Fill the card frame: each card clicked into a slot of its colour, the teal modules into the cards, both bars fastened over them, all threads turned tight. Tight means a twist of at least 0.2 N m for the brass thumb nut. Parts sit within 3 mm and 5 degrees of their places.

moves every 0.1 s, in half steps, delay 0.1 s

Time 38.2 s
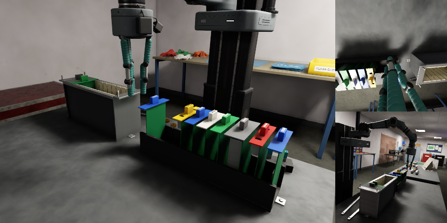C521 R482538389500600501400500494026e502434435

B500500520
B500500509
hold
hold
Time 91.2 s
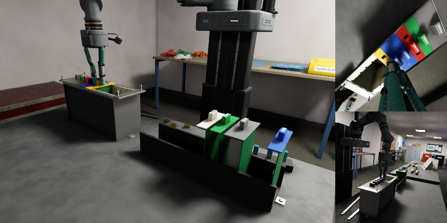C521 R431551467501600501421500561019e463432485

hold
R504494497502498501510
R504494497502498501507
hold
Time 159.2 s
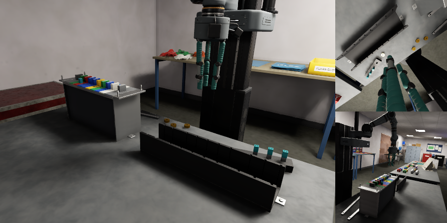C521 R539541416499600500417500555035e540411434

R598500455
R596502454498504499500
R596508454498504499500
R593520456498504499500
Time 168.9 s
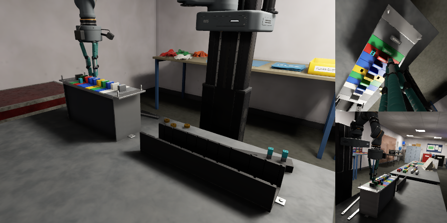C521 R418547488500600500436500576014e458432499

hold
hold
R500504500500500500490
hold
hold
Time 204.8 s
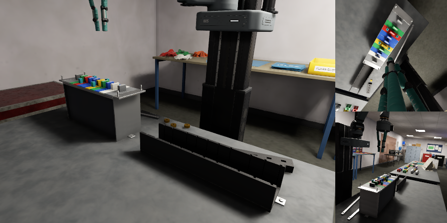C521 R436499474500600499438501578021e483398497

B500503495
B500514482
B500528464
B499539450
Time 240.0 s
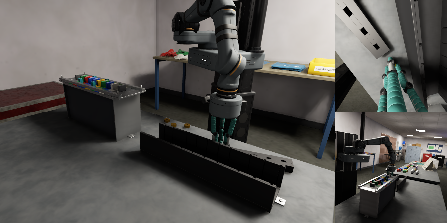C521 R549597412500600500477500403023e539476444

R500450500500504500500e493464523
R500424500500514500500
R500406500500524500500
R500398500502528501500
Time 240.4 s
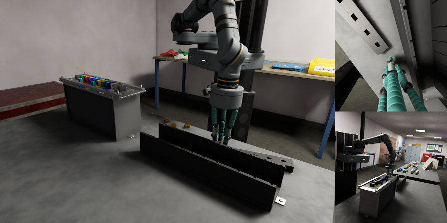C521 R549587412500600500472500404023e538469448

R500396500502530501500
R500394500502532501500
R500394500502530501500
R500394500502530501500
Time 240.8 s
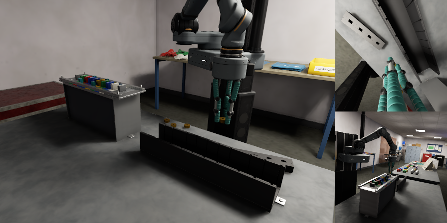C521 R548561412500600499449500414023e535450458

R498394499502532501500
R494396504502532501500
R483404512502528501500
R454432531502520501500
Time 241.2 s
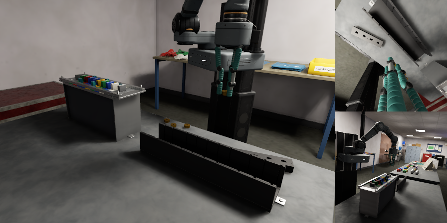C521 R547538413500600499430500428023e532440466

R427464549
R413486560
R412496562
R413500560
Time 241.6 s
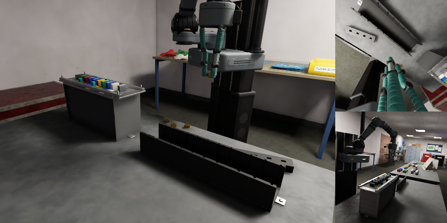C521 R534531421500600499426500433023e525435476

R413500560502502501500
R412500562
R412500562
R412500562
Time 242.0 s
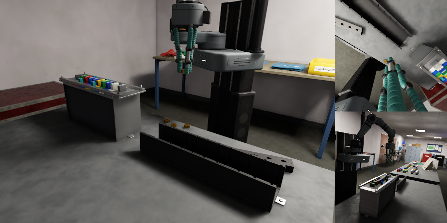C521 R514531434500600500426500433023e516432488

R412500562
R413500560
R411498559500500500500
R410498561
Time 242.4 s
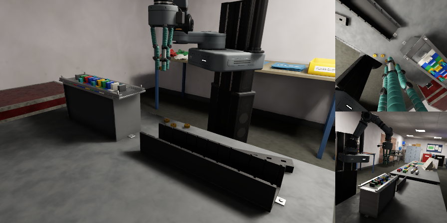C521 R495531447500600500426500433023e508431498

R412500562
R413500560
R413500560
R413500560
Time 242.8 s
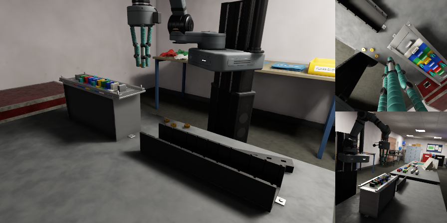C521 R472531462501600499426500433023e499431508

R413500560
R412500562
R412500562
R413500560
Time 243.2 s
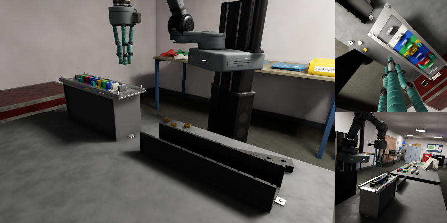C521 R455531473500600500426500433023e492433512

R411500559
R411500559
R413502560
R413502560
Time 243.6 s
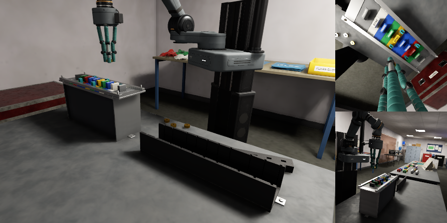C521 R435531486501600500426500433023e482437516

R412500562
R411500559
R412500557
R420504554
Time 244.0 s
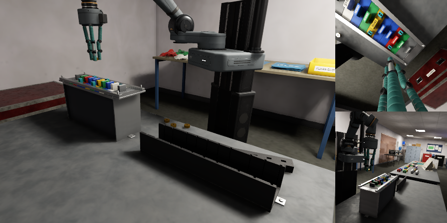C521 R416531499501600500426500433023e469445520

R431508546
R453514533
R474522516
R488520505
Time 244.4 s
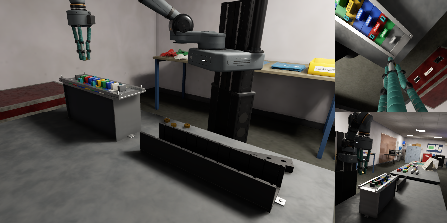C521 R401534510500600500426500433023e458456523

R497512501
R501504498500500500500
R500502500
hold
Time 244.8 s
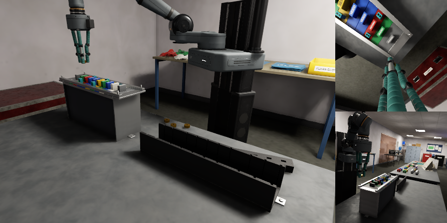C521 R400536510500600500426500433023e457457523

R500500500
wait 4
R501500498
hold
hold
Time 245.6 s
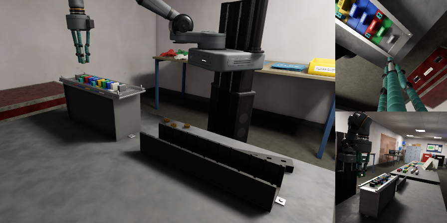C521 R400536510500600500426500433023e457457523

hold
R500518500
R498536499
R498540499
R498536499
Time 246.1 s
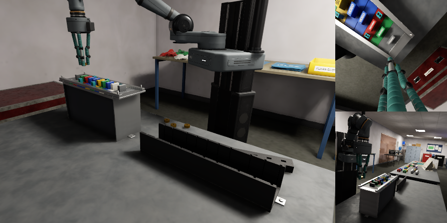C521 R400540510500600500426500433023e457458522

R500528500
R500524500
R500522500
R501520498e496512507
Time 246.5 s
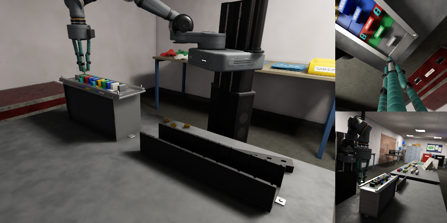C521 R400547510500600500426500433023e455461523

R501512498
hold
hold
R501508498501502498500
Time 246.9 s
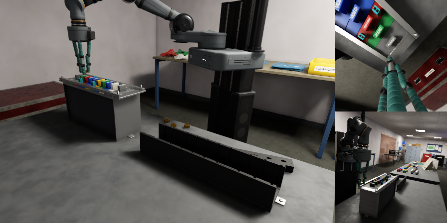C521 R399548510499600500426499433023e455461523

R500506500501512498500
R500504500500550500500
R500504500500588500500
R500504500500606500500
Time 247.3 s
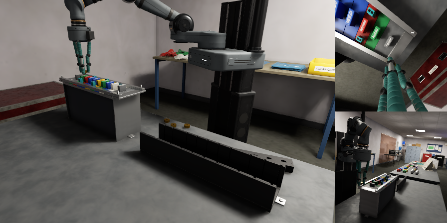C521 R399548510499600500416499446023e455461523

R500504500500610500500
R500504500500612500500
R500504500500610500500
R500504500500610500500
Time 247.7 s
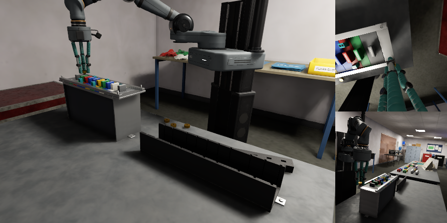C521 R399548510500600500403500525023e455460523

R500504500500608500500
R500504500500610500500
R500504500500610500500
R500504500500610500500
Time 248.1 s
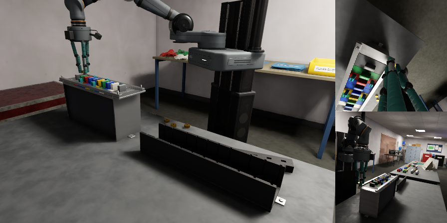C521 R399548510500600500452500588023e455459522

R500504500502610501500
R500504500503610499500
R500504500500610500500e500502500
R500504500500610500500
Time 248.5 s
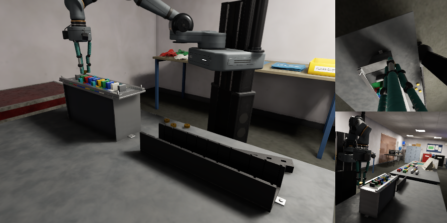C521 R399548510500600500532500595023e455459520

R502504501500610500500
R501504498502610501500
R501504498501610498500
R500504500500610500500
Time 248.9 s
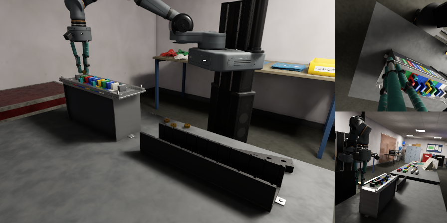C521 R399548510500600500591501540023e455458520

R502504501502610501500
R500504500501610498500
R501504498501610498500
R501502498502610501500
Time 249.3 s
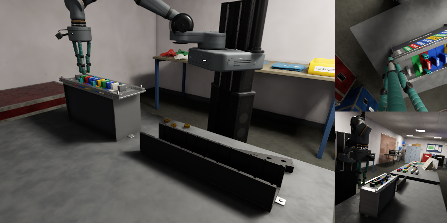C521 R399548510500600499587500451023e455458518

R501502498503610499500
R501502498501610498500
R502502501500602500510e499498497
R503502499500560500506
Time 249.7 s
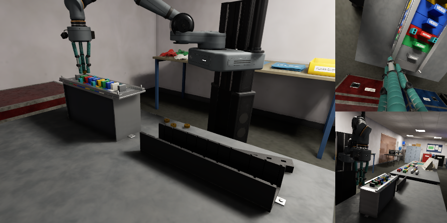C521 R399548510500600500532500405023e456458516

R500502500501508498500
R500500500501452498500
R500500500500410500500
R500500500499394502500
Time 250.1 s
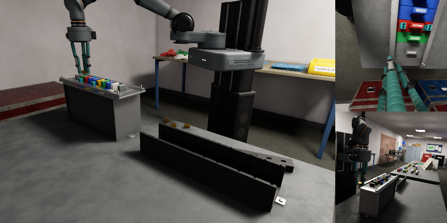C521 R400549510500600500531500405030e455458516

R500500500500390500500
R500500500500390500500
R500500500498390499500
R499500502498390499500
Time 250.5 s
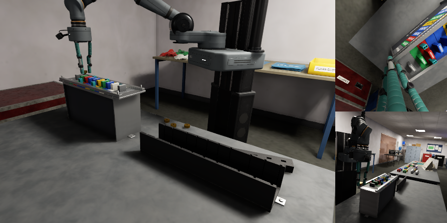C521 R400549510500600500586501449030e455458517

R499500502498392499500
R500500500500390500500
R500500500500390500500
R500500500498392499500
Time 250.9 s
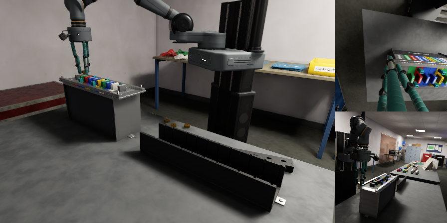C521 R400549510500600500595500530030e455458519

R500500500498392499500
R500500500500390500500
R500500500500390500500
R500500500498390499500
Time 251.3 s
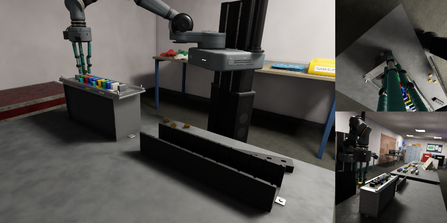C521 R400549510500600500542500591030e455458520

R500500500498390499500e497508510
R500500500500390500500
R500500500500390500500
R500500500501392498500
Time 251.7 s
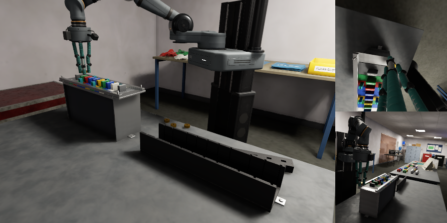C521 R400549510499600500461500592030e455459522

R500502500501392498500
R500502500498390499500
R500500500498390499500
R500498500500390500500
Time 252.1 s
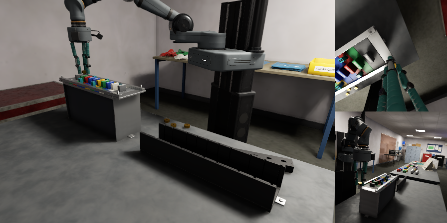C521 R400549510500600500403500523030e455460523

R500500500500390500500
R500500500500390500500
R500500500500390500500
R500500500500390500500
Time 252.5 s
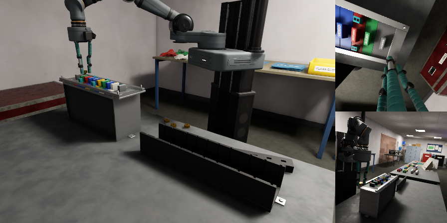C521 R400549510500600500412500452030e455460523

R500500500501400498500
R500500500500438500500
R500500500500478500500
hold
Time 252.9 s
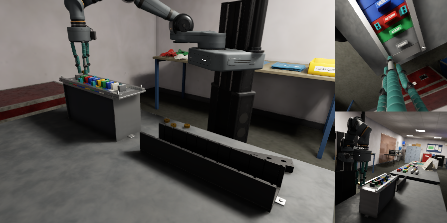C521 R400549510500600500462500407030e455461523

hold
R498500499500504500492
R500500500500514500500e500506504
R499500502500550500500
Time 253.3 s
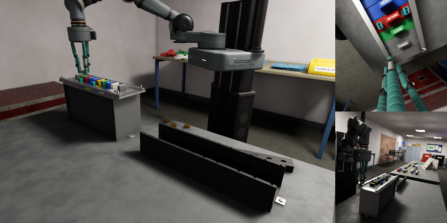C521 R400549510500600500463500407028e455461523

R500502500500588500500
R500500500500606500500
R500500500500610500500
R500500500500610500500
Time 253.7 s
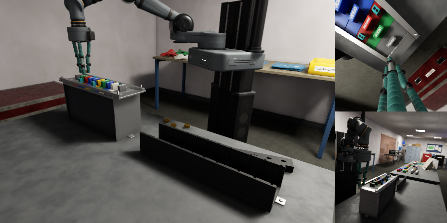C521 R399549510500600500413500450024e455461523

R500500500502610501500
R500500500502610501500
R500500500500610500500
R500500500500610500500
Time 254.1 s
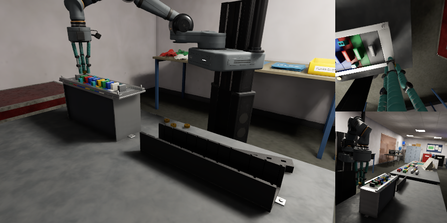C521 R399549510500600500402500521024e455460522

R500500500500610500500e502498501
R500500500502610501500
R502500501502610501500
R500500500500610500500
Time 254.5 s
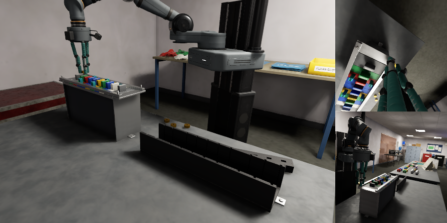C521 R399549510500600500459500591024e455460521

R500500500500610500500
R500500500502608501500
R502500501502610501500
R502500501502610501500
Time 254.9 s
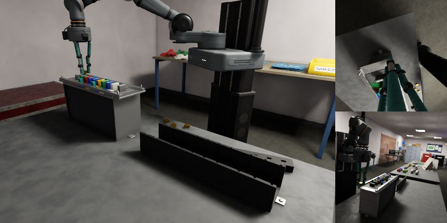C521 R399549510500600500530500595024e455459520

R502500501500610500500e502498501
R500500500500610500500
R502500501502610501500
R501500498502610501500
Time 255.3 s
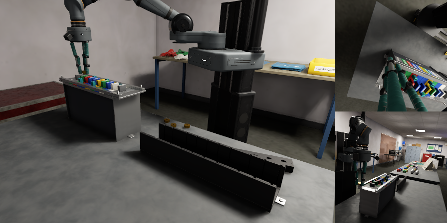C521 R399549510500600500595500531024e455459519

R501500498502608501500
R500500500500608500500
R502500501500610500500
R502500501502610501500
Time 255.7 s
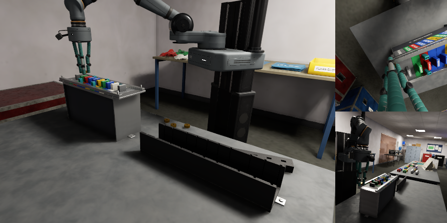C521 R399549510500600500592500461024e455458518

R501500498502610501500
R501500498501610498500
R501500498501602498506e498504499
R502500501500560500500
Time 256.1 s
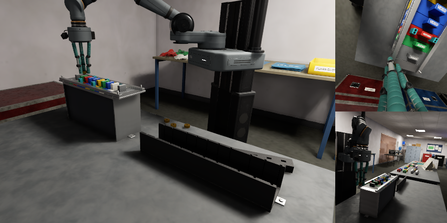C521 R399549510500600500523500403024e455458516

R502498501500510500500
R500498500500454500500
R499500497500410500500
R499502502500392500500
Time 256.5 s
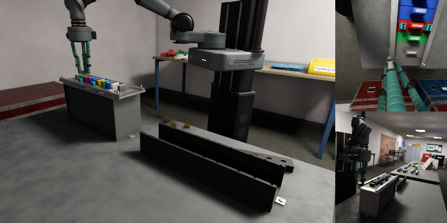C521 R400549510500600500521500402030e455458517

R499500502500390500500
R500500500498390499500
R500500500498390499500
R500500500498390499500
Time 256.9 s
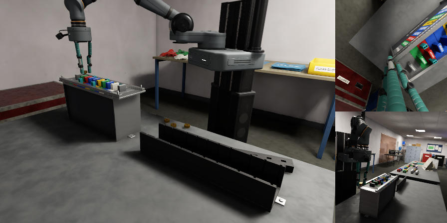C521 R400549510500600500591500459030e455458519

R500500500500390500500
R500500500500390500500
R500500500498392499500
R498500499498392499500
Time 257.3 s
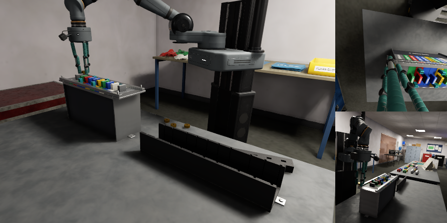C521 R400549510500600501595500530030e455458519

R499500502498390499500
R500500500498390499500
R500500500500390500500
R500500500500390500500
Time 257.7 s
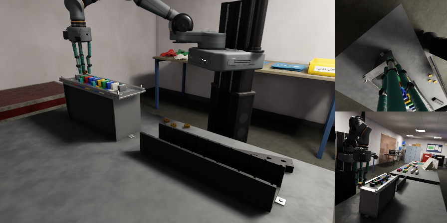C521 R400549510500600500542500591030e455459521

R502500501498392499500
R500500500498392499500
R500500500500390500500
R500500500500390500500
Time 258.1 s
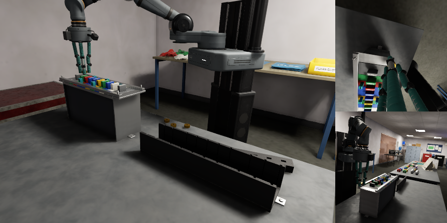C521 R400549510500600500461500592030e455459522

R500500500501390498500
R500500500501390498500
R500500500500392500500
R500500500498392499500
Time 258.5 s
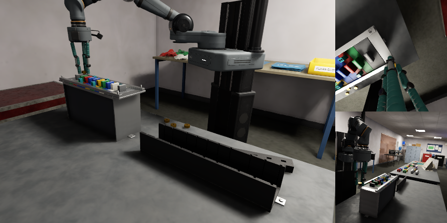C521 R400549510500600500406500533030e455460522

R500500500498390499500e498510508
R500500500500390500500
R499500502500390500500
R500500500500390500500
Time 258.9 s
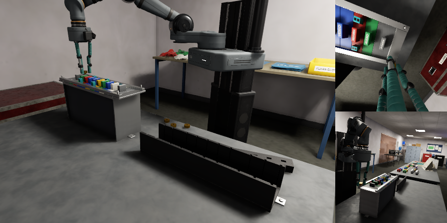C521 R400549510500600500418500443030e455461523

R500500500500398500500
R500500500500438500500
R500500500500478500500
hold
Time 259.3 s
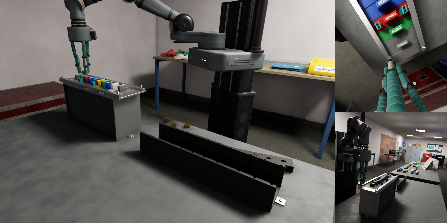C521 R400549510500600500464500407030e455461524

hold
R500500500500504500492
R500500500500514500500
R500500500500552500500
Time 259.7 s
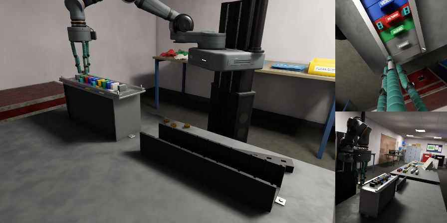C521 R400549510500600500462500408030e455461523

R500500500500590500500
R500500500500606500500
R500500500500608500500
R500500500502608501500e499504502
